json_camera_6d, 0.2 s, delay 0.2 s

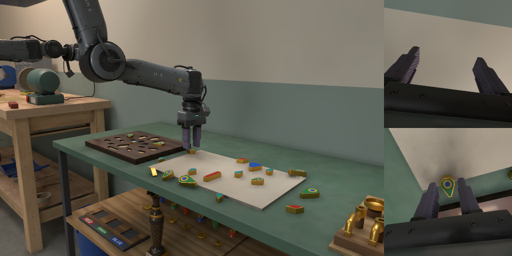R -2 59 1050, -1 98 21, -76 13 -64, 35. L -419 -310 1326, 69 2 73, -71 -20 68, 94. Base. Camera 323, 1 -98 -21
{"right": {"position": [-0.002, 0.059, 1.050], "rotation": [0.655, 0.166, -0.737, -0.756, 0.130, -0.642], "gripper": 0.035}, "left": {"position": [-0.419, -0.310, 1.326], "rotation": [-0.156, 0.981, 0.119, -0.710, -0.195, 0.676], "gripper": 0.094}, "base": [0.000, 0.000, 0.000]}

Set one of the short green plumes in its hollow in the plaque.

{"right": {"position": [-0.002, 0.071, 1.053], "rotation": [0.655, 0.167, -0.737, -0.756, 0.132, -0.642], "gripper": 0.035}, "left": {"position": [-0.419, -0.310, 1.326], "rotation": [-0.156, 0.980, 0.120, -0.710, -0.196, 0.676], "gripper": 0.094}, "base": [0.000, 0.000, 0.000]}
